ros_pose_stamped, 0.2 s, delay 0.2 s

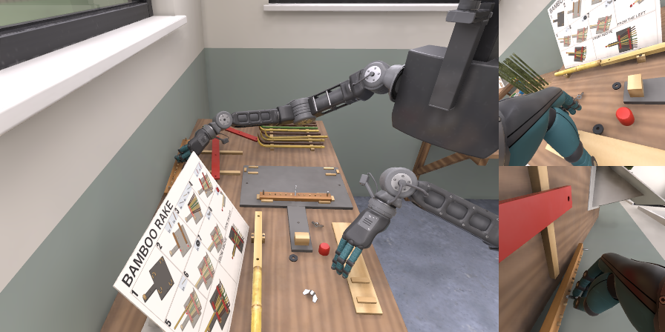R 672 -648 52, 66 -56 -50, 65 76 0, 1, tips 16 39 125, 24 54 126, 6 54 125, -10 41 59. L 548 60 40, 0 0 -100, -100 0 0, 96, tips 15 12 123, 21 -106 124, 4 -106 125, -13 -107 122. Base. Camera 1080 313 650, -52 -66 -54, -79 62 0
right_pose: {position: {x: 0.6722, y: -0.6478, z: 0.0520}, orientation: {x: 0.302, y: 0.811, z: -0.173, w: 0.470}}
right_gripper: {position: 0.0005}
right_thumb: {thumb_x: 0.0156, thumb_y: 0.0386, thumb_z: 0.1245}
right_index: {index_x: 0.0244, index_y: 0.0539, index_z: 0.1261}
right_middle: {middle_x: 0.0062, middle_y: 0.0543, middle_z: 0.1249}
right_ring: {ring_x: -0.0098, ring_y: 0.0414, ring_z: 0.0593}
left_pose: {position: {x: 0.5477, y: 0.0601, z: 0.0403}, orientation: {x: 0.707, y: -0.707, z: 0.000, w: 0.000}}
left_gripper: {position: 0.0960}
left_thumb: {thumb_x: 0.0151, thumb_y: 0.0120, thumb_z: 0.1231}
left_index: {index_x: 0.0211, index_y: -0.1057, index_z: 0.1242}
left_middle: {middle_x: 0.0040, middle_y: -0.1062, middle_z: 0.1253}
left_ring: {ring_x: -0.0126, ring_y: -0.1069, ring_z: 0.1215}
base: {forward: 0.0000, left: 0.0000, turn_left: 0.000}

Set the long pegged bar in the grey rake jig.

right_pose: {position: {x: 0.6676, y: -0.6449, z: 0.0547}, orientation: {x: 0.303, y: 0.809, z: -0.172, w: 0.474}}
right_gripper: {position: 0.0000}
right_thumb: {thumb_x: 0.0161, thumb_y: 0.0445, thumb_z: 0.1227}
right_index: {index_x: 0.0232, index_y: 0.0504, index_z: 0.1250}
right_middle: {middle_x: 0.0061, middle_y: 0.0533, middle_z: 0.1243}
right_ring: {ring_x: -0.0098, ring_y: 0.0415, ring_z: 0.0592}
left_pose: {position: {x: 0.5476, y: 0.0598, z: 0.0403}, orientation: {x: 0.707, y: -0.707, z: 0.000, w: 0.000}}
